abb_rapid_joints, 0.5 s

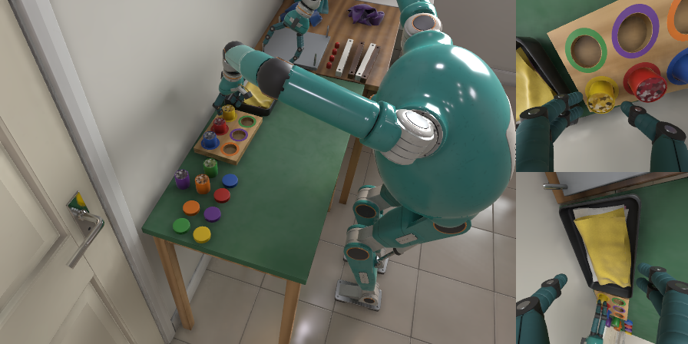R joints 110 98 -85 118 97 -49 -131, 533 -271 137, 40 32 -86, -92 14 -38, 100, tips 0 -59 146, 12 58 147, -12 57 147. L joints 133 34 -114 71 -64 55 121, 626 7 69, 18 -9 -98, 42 91 -1, 53, tips 0 36 145, 12 -35 146, -12 -35 147. Torso joints 388. Base. Camera 181 1010 1009, 21 -62 -76, -94 -33 1
T_ROB_R: MoveAbsJ [109.7,98.2,-84.6,117.8,97.4,-49.1,-131.2], vmax, fine, tool0;
T_ROB_R: g_MoveTo 99.6;
T_ROB_R: Set_thumb [0.0,-59.0,145.8];
T_ROB_R: Set_index [11.5,58.0,146.8];
T_ROB_R: Set_middle [-11.5,57.4,146.8];
T_ROB_L: MoveAbsJ [132.5,34.0,-114.0,71.2,-64.3,55.4,121.1], vmax, fine, tool0;
T_ROB_L: g_MoveTo 53.3;
T_ROB_L: Set_thumb [0.0,35.6,145.4];
T_ROB_L: Set_index [11.5,-34.9,146.5];
T_ROB_L: Set_middle [-11.5,-34.6,146.8];
Set_torso [387.9];
Set_base [0.0,0.0,0.0];

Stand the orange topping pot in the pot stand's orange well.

T_ROB_R: MoveAbsJ [109.6,98.2,-84.6,117.8,97.4,-49.1,-131.2], vmax, fine, tool0;
T_ROB_R: g_MoveTo 99.7;
T_ROB_R: Set_thumb [0.0,-58.8,145.7];
T_ROB_R: Set_index [11.5,57.5,146.7];
T_ROB_R: Set_middle [-11.5,57.8,146.8];
T_ROB_L: MoveAbsJ [136.4,41.6,-115.4,78.4,-64.6,56.8,124.9], vmax, fine, tool0;
T_ROB_L: g_MoveTo 53.5;
T_ROB_L: Set_thumb [0.0,35.9,145.5];
T_ROB_L: Set_index [11.5,-35.3,146.5];
T_ROB_L: Set_middle [-11.5,-35.3,146.8];
Set_base [0.1,0.0,0.0];
